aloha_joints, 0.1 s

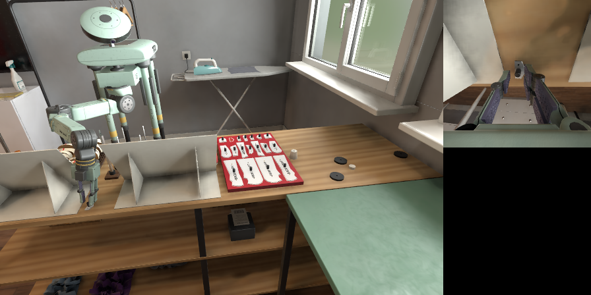R joints 38 98 -90 80 -96 91 -131, 859 -15 36, 17 -17 -97, 13 98 -15, 27. Torso joints 551. Base. Camera 1655 455 666, -87 7 -49, 10 99 -4
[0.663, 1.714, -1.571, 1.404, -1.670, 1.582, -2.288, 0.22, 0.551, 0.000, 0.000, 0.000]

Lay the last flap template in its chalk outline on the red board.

[0.664, 1.703, -1.582, 1.404, -1.680, 1.568, -2.288, 0.15, 0.552, 0.000, 0.000, 0.000]
